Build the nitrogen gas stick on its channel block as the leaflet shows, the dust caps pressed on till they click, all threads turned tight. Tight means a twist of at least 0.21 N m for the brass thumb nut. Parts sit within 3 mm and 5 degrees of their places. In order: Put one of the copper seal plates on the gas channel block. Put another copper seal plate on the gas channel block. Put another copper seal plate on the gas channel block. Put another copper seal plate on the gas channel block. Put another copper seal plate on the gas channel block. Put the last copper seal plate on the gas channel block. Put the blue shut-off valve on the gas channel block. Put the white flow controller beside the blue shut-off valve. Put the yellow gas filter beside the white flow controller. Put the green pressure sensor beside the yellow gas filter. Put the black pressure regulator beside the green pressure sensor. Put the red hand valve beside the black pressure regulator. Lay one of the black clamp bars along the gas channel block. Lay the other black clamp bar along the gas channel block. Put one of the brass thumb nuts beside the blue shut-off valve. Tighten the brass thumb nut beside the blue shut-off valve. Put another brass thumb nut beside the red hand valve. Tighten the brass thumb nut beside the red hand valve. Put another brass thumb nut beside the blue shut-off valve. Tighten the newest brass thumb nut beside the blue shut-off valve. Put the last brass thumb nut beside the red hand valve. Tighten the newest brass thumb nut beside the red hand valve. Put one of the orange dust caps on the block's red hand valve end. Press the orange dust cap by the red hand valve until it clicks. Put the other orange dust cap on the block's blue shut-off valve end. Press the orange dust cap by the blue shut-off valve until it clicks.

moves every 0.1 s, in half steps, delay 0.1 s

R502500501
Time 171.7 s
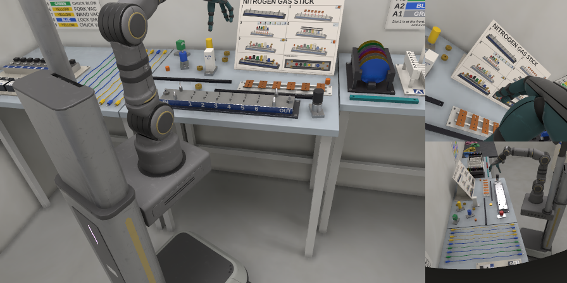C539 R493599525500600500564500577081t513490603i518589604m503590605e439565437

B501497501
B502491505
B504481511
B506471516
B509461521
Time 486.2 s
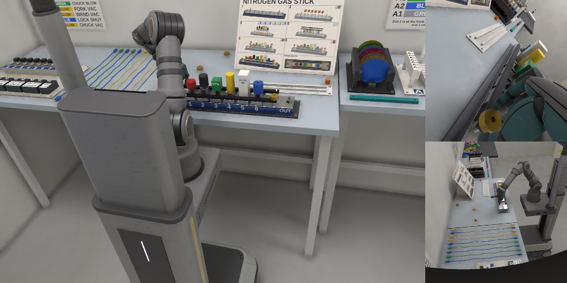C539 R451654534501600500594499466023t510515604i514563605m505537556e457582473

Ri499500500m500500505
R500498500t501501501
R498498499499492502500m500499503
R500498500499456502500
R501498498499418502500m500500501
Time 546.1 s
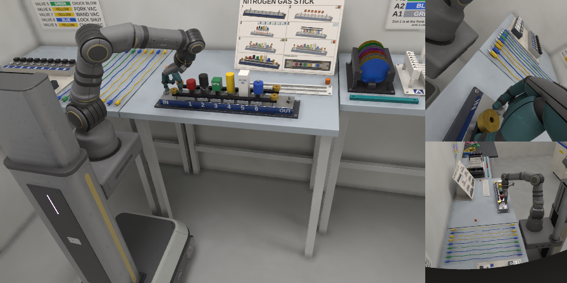C539 R445653518500600500411500545026t513513605i512565605m506536562e403587474

R437500511
R451500542
R475500560
R510500562
R540500548
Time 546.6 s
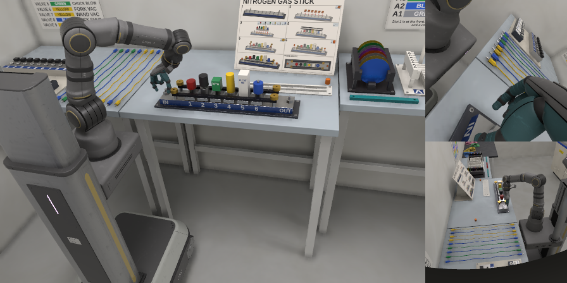C539 R435653521500600500411500545025t513513605i512565605m506536562e393583479

R556502518
R557502487
R542500463
R525500452
R515500459t502498500
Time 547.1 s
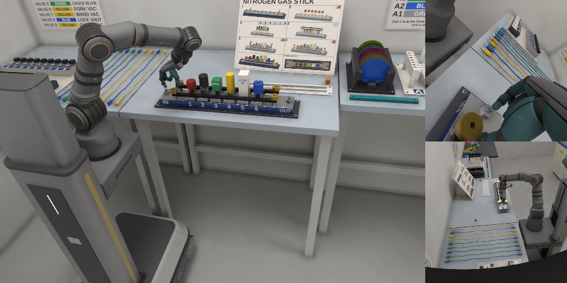C539 R444653524500600500410500545024t510514604i512565605m506536562e404588475

R512502472500496500500t504498500
R509502489500476500500
R507502497500454500500t501500500
R503500499498436499500
R502500501500434500500t499501500
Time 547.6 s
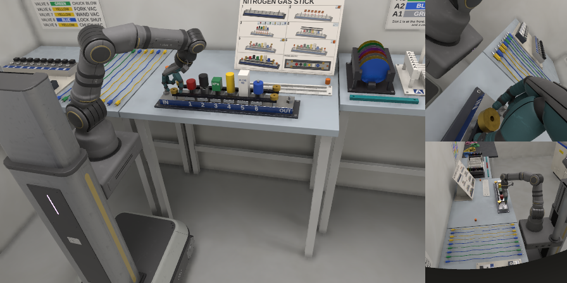C539 R446654519500600500406500535026t513512604i512565605m506536562e407589474

R499500502500452500500
R501500503500474500500
hold
hold
hold
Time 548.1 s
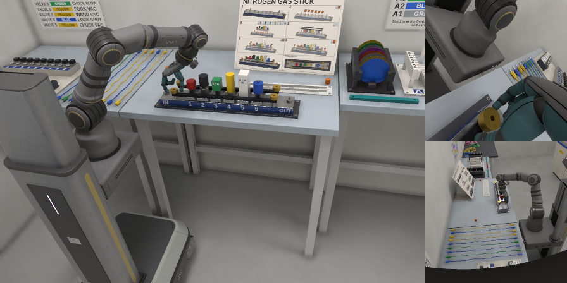C539 R446654519500600500400500505025t513513604i512565605m506536562e411591475

Rt500505500i500495500
hold
Ri500495500
Rt500504500i500496500
Rt500504500i500496500
Rt500504500i500496500
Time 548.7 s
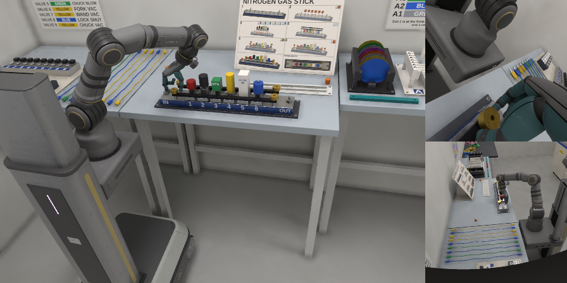C539 R446654519500600500400500505017t513518604i512560605m506536562e411591475

Rt500504500i500501500
Rt500502500
Rt501511497i502487497m499500499
Rt502523492i504475492m500500498
Rt503531486i505468485m500500497
Ri505469486m500500497
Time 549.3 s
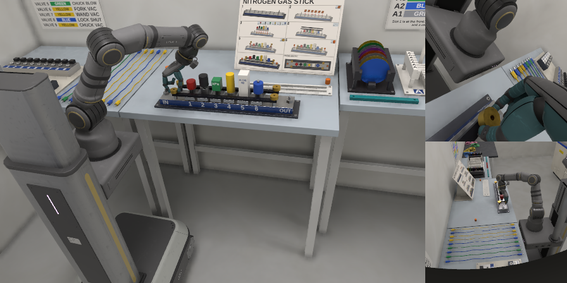C539 R446654519500600500400500505011t513523604i514557605m505536560e411591475

R500500500500516500500i504469485m500500497
R500498500500546500500t504530487m500500497
R500498500500580500500e457478486
R499498502500608500500m500500497
R500498500500614500500
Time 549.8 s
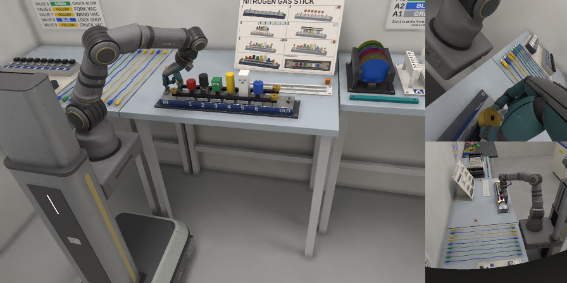C539 R446654519500600500405500532010t511523604i514556605m505536557e408590475

R500500500500604500500t507531486m500500498
R502500501500586500500
R501500503500576500500i504470486m500501499
R502498501500572500500
R500498500500572500500
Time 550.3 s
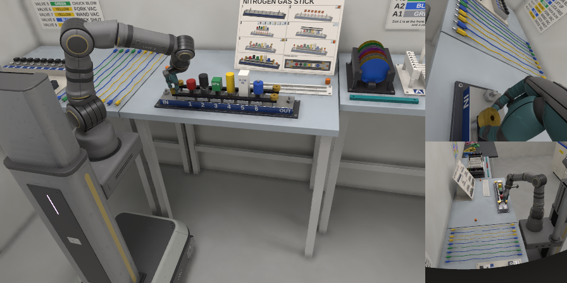C539 R446654519500600500447500585011t512523604i514556605m505537554e393583478

R500498500500572500500
R500498500500572500500
R499500502500572500500e427504569
R499498502500572500500
R501500503500572500500
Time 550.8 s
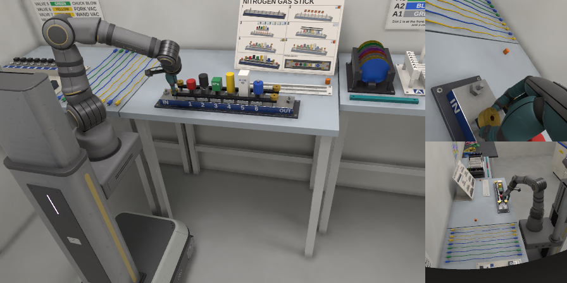C539 R446654519500600500497500600011t512523604i514556605m505537554e378581489

R502498501500572500500e430522569
R502498501500572500500t508531486m500501499
R502498501500572500500
R499498502500572500500e431542564
R499498502500572500500
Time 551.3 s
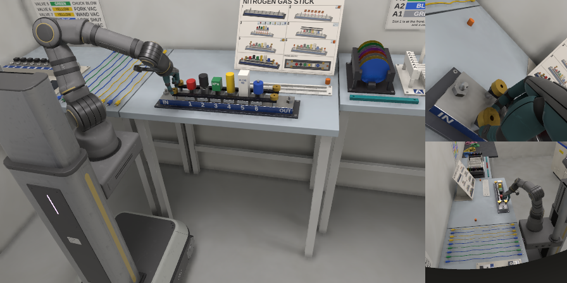C539 R446654519500600500547500588011t513523604i514556605m505538553e363586503

R499500502500572500500e436558568
R501498503500572500500
R501498503500572500500
R502498501500574500500e451576563
R502498501500574500500t509532485
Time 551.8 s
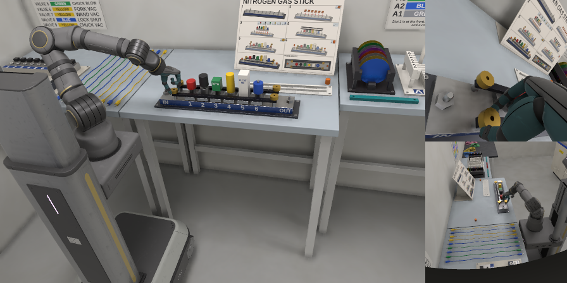C539 R446654519500600500585500553011t510523604i514556605m505538553e350597516

R502498501500574500500
R502498501500574500500t512531485e478590562
R502500501500574500500
R502500501500566500500e493570543
R500498500500550500500
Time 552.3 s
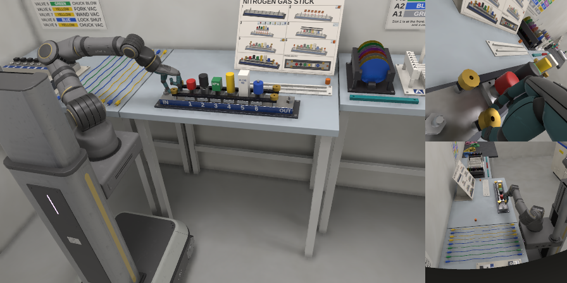C539 R446654519500600500600500499011t508524604i515555605m505538553e344618531

R501498498500536500500t515531486i503471486e499518509
R501498498500528500500
R501498498499526502500e502506504
R500498500499526502500t517531485
R500498500500522500500e502506504
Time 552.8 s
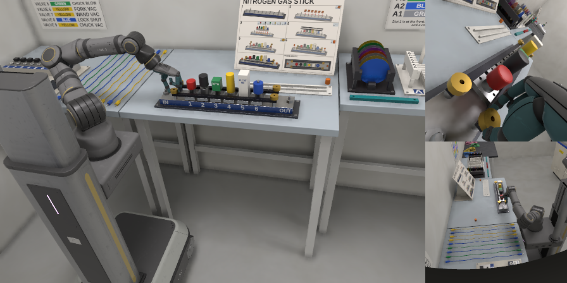C539 R446654519500600500598500480010t507524603i515555605m505538553e343620532

R500500500500516500500
Rt518532485
hold
R500500500500500500500t519532484
hold
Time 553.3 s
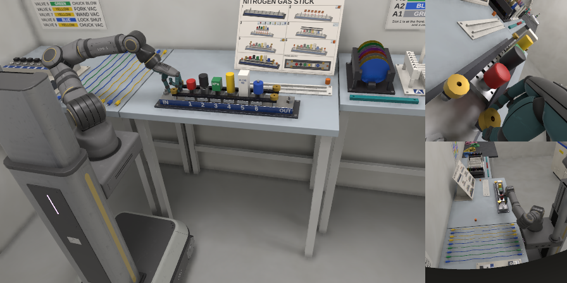C539 R446654519500600500596500472010t508524604i515556605m505538553e343621533

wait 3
Rt513527489i502474489
Rt507511497i500490497
Rt500499500i500501500
Ri500501500
Rt501498500i500501500
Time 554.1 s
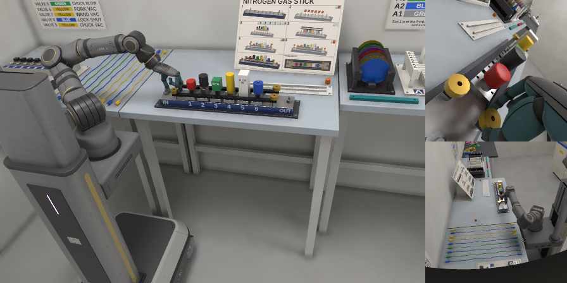C539 R446654519501600500596499473013t508522604i515558605m505538553e343621532

Rt501498500i500501500
Rt502494500i500504500m500500501
Rt503491501i499508500m500499504
Rt503494501i498508500m500498506
Ri498503500m500499506
R502496501i498499500m500500505
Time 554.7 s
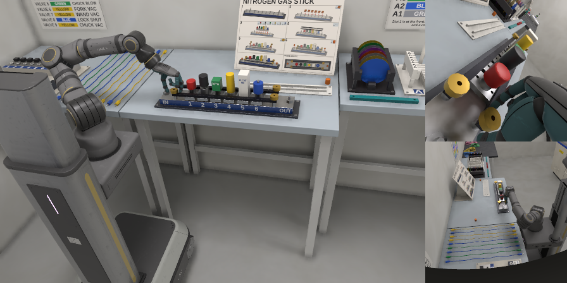C539 R446654519500600500596500472025t511514605i514566606m505536557e343621533

R502478501t501500500m500500504e500484493
R502456501e503470485
R503424499
R503402499
R503402499
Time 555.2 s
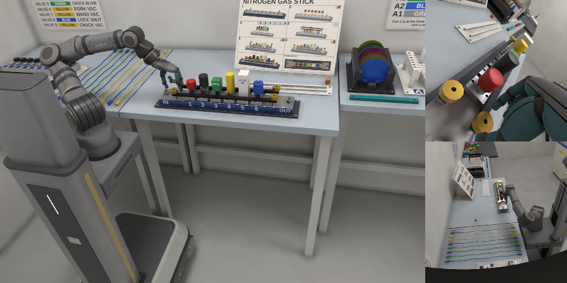C539 R446648519500600500596500472024t512514605i513565606m505536562e344618531

R502418501
R501450498e513488499
hold
hold
R502498501
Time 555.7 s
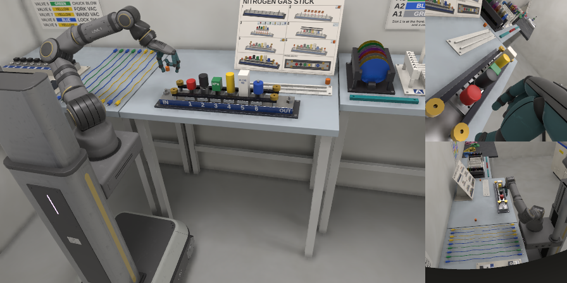C539 R446633519500600500596500472024t512514605i513565606m505536562e347613530

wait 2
R502504501
R502516501e500518500
R502534501e500536500
R502550501e502552501
R502552501e502554501
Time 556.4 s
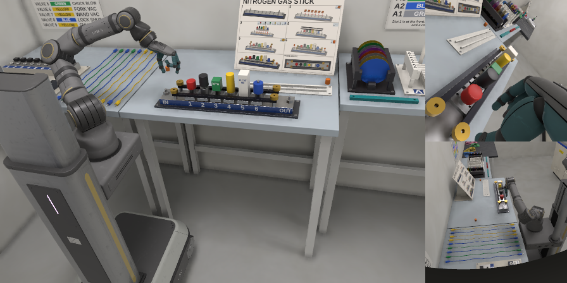C539 R446635519500600500596500472024t512514605i513565606m505536562e347615530

R502544501e500544500
Re500526500
hold
hold
hold
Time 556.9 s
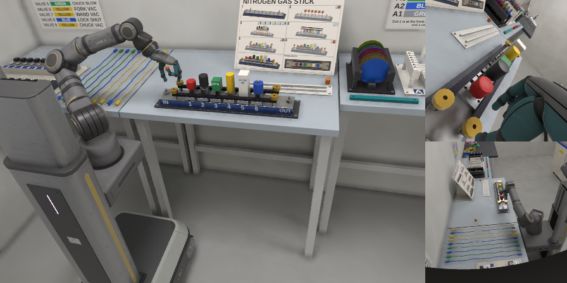C539 R446643519500600500596500472024t512514605i513565606m505536562e347623530

R485504523500486500500t501501500i500498500
R467508550500470500500t501510498i501490498m500500499
R442514584500448500500t500502500i500497500m500501500e437510458
R428516606500436500500t501508499i501492499e432508447
R422518621499428502500t500498501i500503501m500500501e436502441
R424518629501424503500e451490441
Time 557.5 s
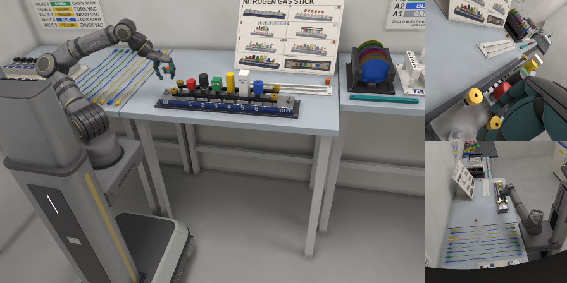C539 R438645530501600500600499495016t513519604i513559605m505537562e338624524

R436520635501424503500e472478448
R449520642502422501500e496464459
R468522647502424501500e524450475
R484522650502422501500e550438490
R502522653502424501500e578432509
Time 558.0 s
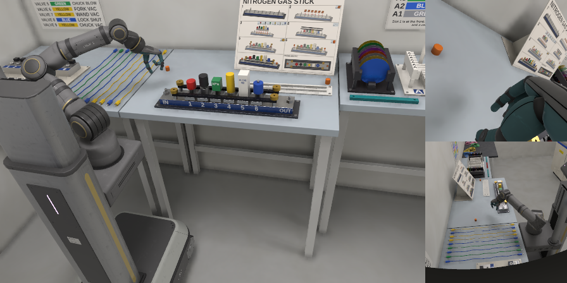C539 R425649558500600499588500548019t513517605i513561606m505537563e333620515

R516520653502422501500e604436524
R525522651502424501500e622448537
R530528642503426502500e627468548
R526538613504436501500
R520546575504448501500
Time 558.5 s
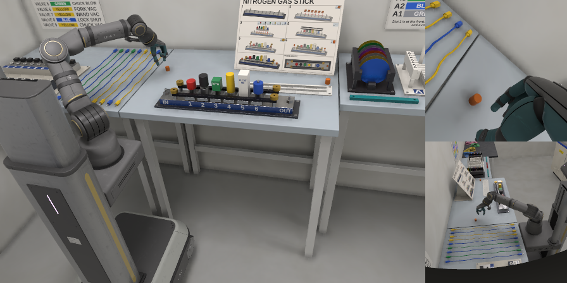C539 R427654589500600498550502586019t513517605i513561606m505537563e353609520

R512536539504468501500
hold
R504506505
hold
hold
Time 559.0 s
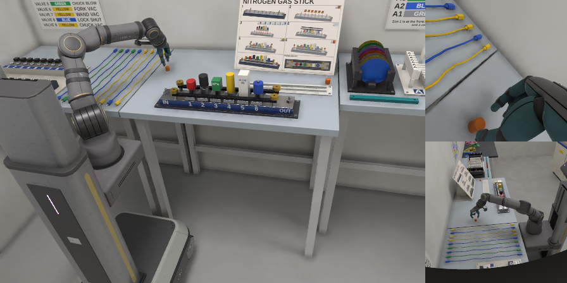C539 R429660599500600500529500596019t513517605i513561606m505537563e363609525

hold
hold
hold
R504500498
hold
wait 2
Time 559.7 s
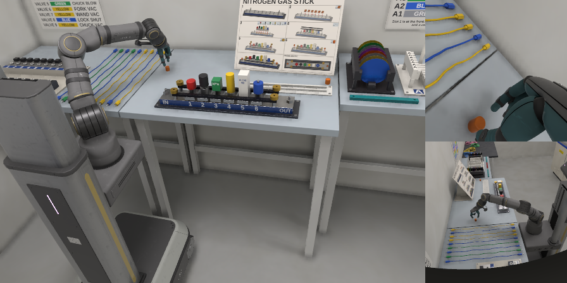C539 R430660599500600500529500596019t513517605i513561606m505537563e364608525

hold
R502510501
R502522501
R500536500
R500540500
R500530500
hold
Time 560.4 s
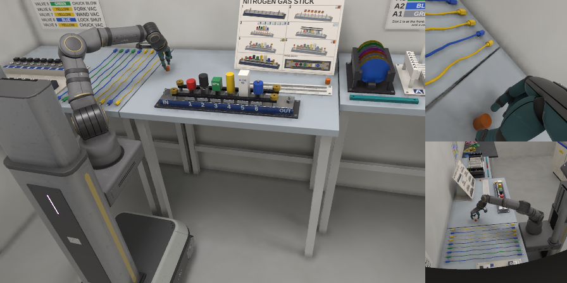C539 R429665599500600500529500596019t513517605i513561606m505537563e363609525

hold
R500502500500498500500
hold
hold
hold
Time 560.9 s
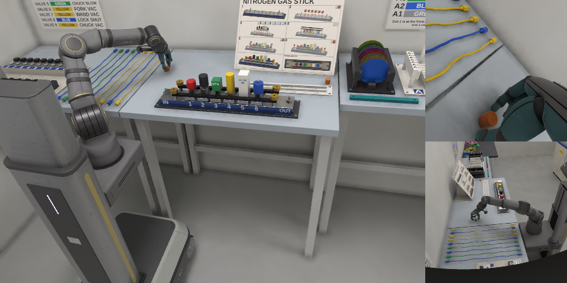C539 R429667599500600500528500596019t513517605i513561606m505537563e364609526

Rt500506500i500494500
hold
Rt500506500i500494500
Rt500505500i500494500
R503498499t500505500i500494500
Rt500505500i500493500
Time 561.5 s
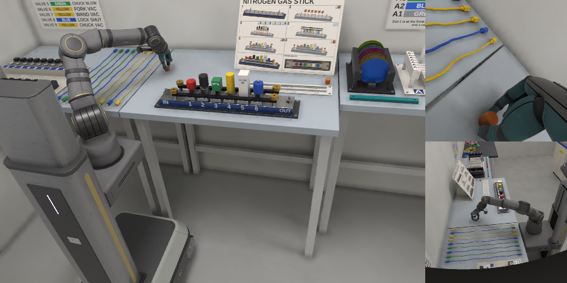C539 R429667599500600500528500596009t513524605i513554606m505537563e364609526

Rt500504499i500495499m500500499
Rt500508497i501492497m500500498
R495492489t500509497i501491496m500500497
R488478468t501511497i502489497
R475462436m500500497
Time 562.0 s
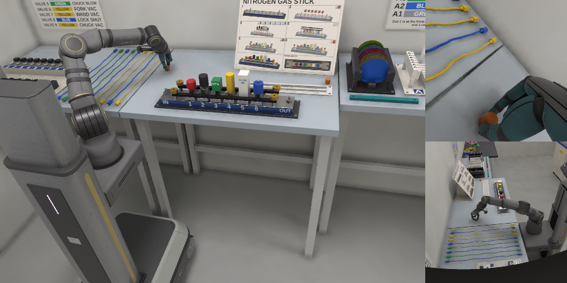C539 R430667599500600500528500596006t513525605i513551606m505537561e364609526

R462456398t500510497e452452410
R455456369m500500497e438456394
R456460353e425472395
R471460349e428490414
R492458346m500500497e437504436
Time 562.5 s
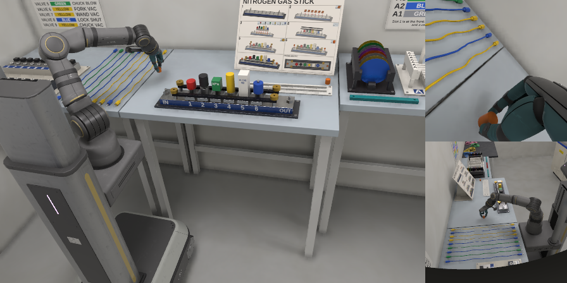C539 R422659578500600501528499596006t513526604i513551606m506537557e354601509

R517456348e458506458
R542454350e488498475
R562458356t501510498m500501498e517486485
R576464361e543476490
R572486380
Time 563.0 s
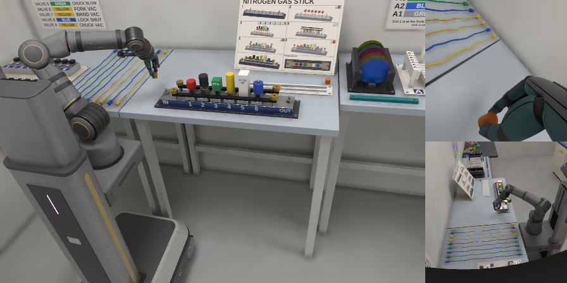C539 R427649545500600501528499596006t513525605i513551606m506537553e349600499

R558516409
R536532445
R518528473
hold
hold
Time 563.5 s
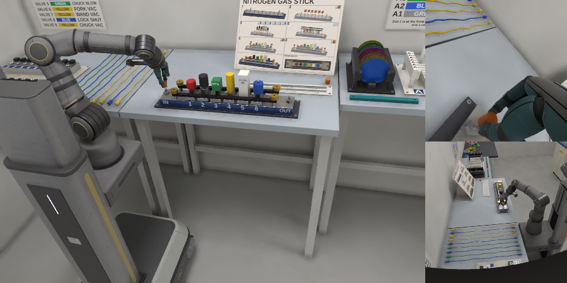C539 R436652530499600501528500596006t513525605i513551606m506538553e355597497

hold
hold
R502504504
R501508506
R501512506
R501512503
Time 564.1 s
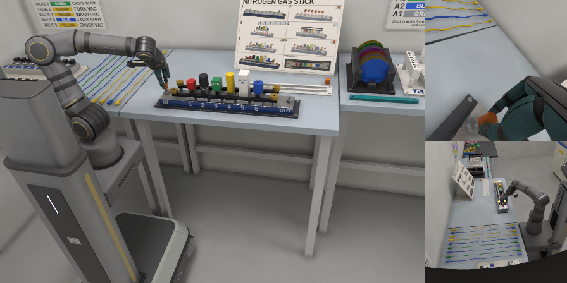C539 R436653530500600500528500596006t513526605i513551606m506538553e355596497

R502512501
R502512501
R502514501
R500514500
hold
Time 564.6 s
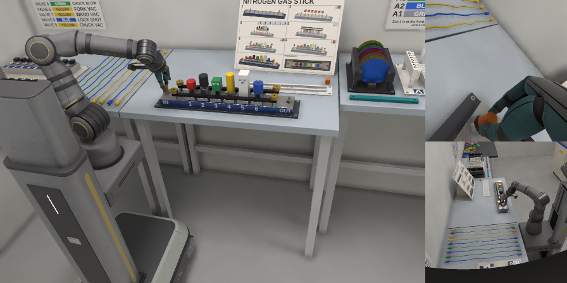C539 R436656530500600500528500596006t513525605i513551606m506538553e356596496

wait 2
Rt500508498i501492497
Rt500503499i500497499
Rt500499500i500501500
Rt500499500i500501500
Rt500498500i500502500
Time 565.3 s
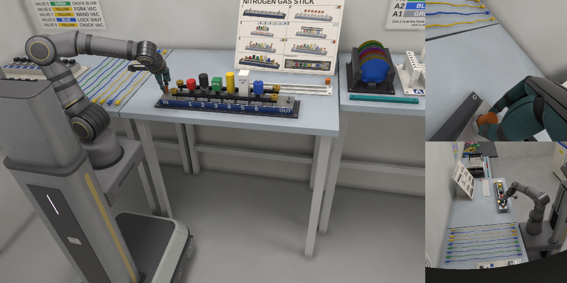C539 R436657530500600500528500596008t513524605i513553606m506538553e356596496

Rt500498500i500502500
Rt500495500i500506500m500500501
Rt500493499i500508499m500500503
Rt500496499i500506499m500500505
Rm500500505
R502498501m500500505
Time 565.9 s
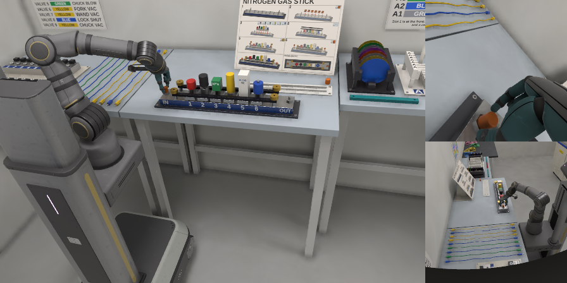C539 R436657530500600500528500596019t513518604i513561605m506538557e356596496

R502484501m500499504
R502468504500502500500i500499500m500499503e494504508
R504462508e496504509
R506468516
R509488525m500500501
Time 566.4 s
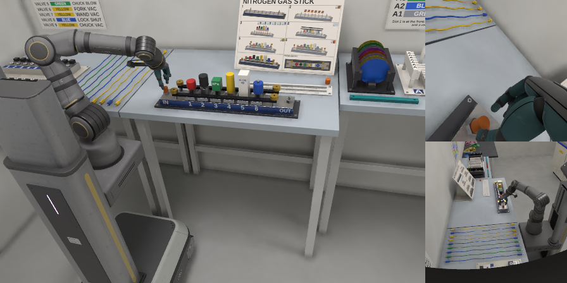C539 R437652531500600500529500596018t513518604i513560605m506537562e355597497

R512502532
R509508525
hold
hold
R502500501
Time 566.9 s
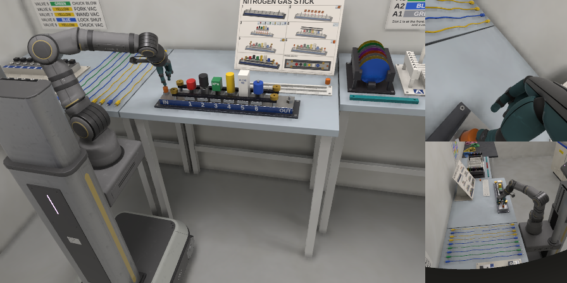C539 R438652535500600500529500596018t513518604i513560605m506537562e357596497

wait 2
R502504501
R502508501
R502512501
R502514501
R500516500
R502520501t500500501
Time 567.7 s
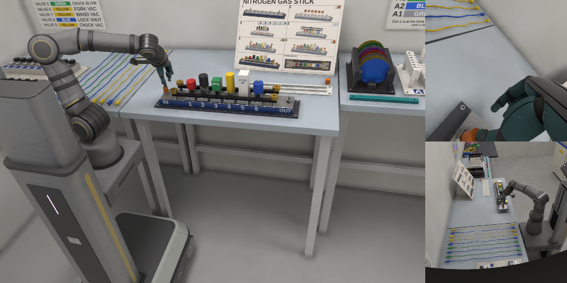C539 R438653535500600500529500596018t513518604i513560605m506537562e358596497

R502524501
R501528503
R501530503
R502502504500500500500t499499501
hold
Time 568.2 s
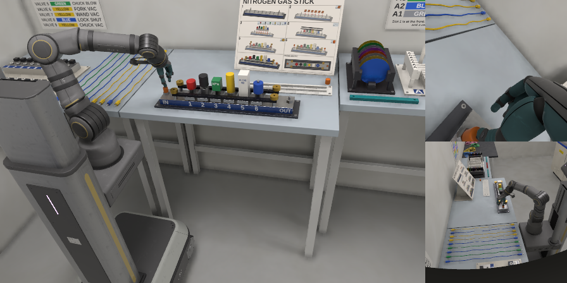C539 R438653535500600499529501596017t513519604i513560605m506537562e358595496

R503500502t499498501
Rt499499501
hold
hold
R501486506503498499500
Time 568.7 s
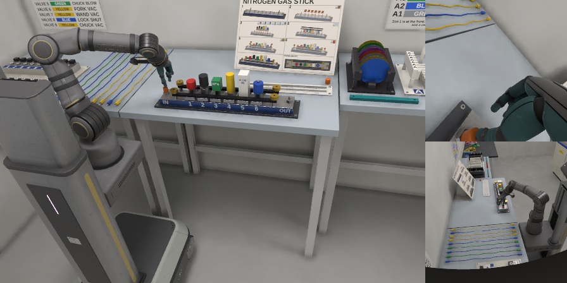C539 R438653535500600499529501596017t513519605i513560605m506537562e358596496

R504470515t498498500
R513462545
R520464571t500500499e535488497
R525474579t501501499e543488497
R520480568
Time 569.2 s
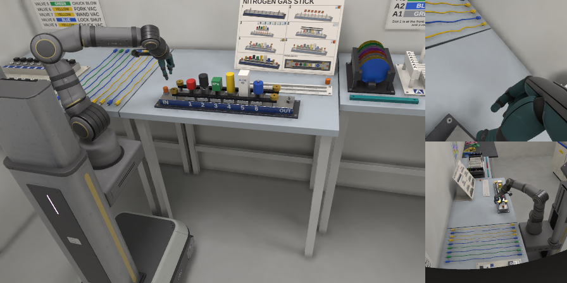C539 R441647544500600500528500596018t512518605i513560605m506537562e362594496

R513488542
hold
hold
hold
hold
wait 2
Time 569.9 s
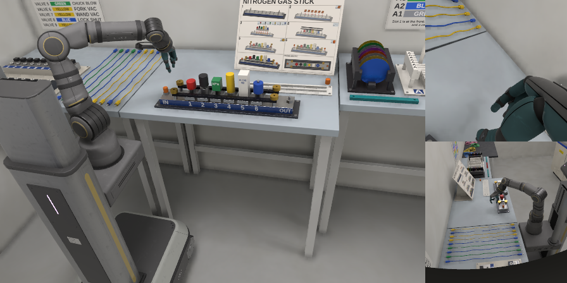C539 R442645549500600500528500596018t513518604i513560605m506537562e365593495

R502502501
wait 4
B500495500
B500486500
B500474500
B500463500
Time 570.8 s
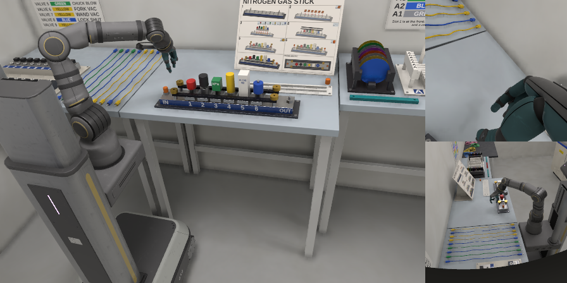C539 R444645549500600500528500596018t513518604i513560605m506537562e367593494

B500453500
B500445500
B500438500
B500433500
B500429500
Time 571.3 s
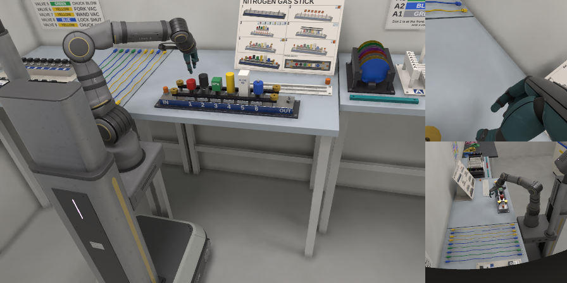C539 R467646542500600500528500596018t513518604i513560605m506537562e390593488

B500426500
B500425500
B500426500
B500429500
R499500502 B500434500
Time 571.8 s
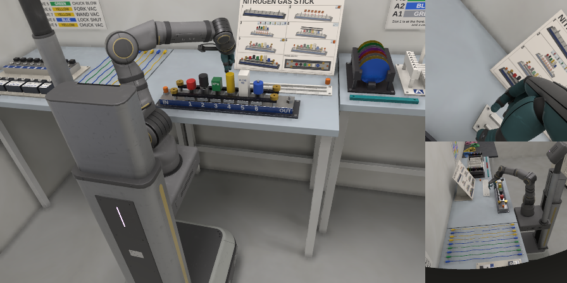C539 R505646531500600500528500596018t513518604i513560605m506537562e431593475

B500440500
B500448500
B500457500
B500467500
B500477500
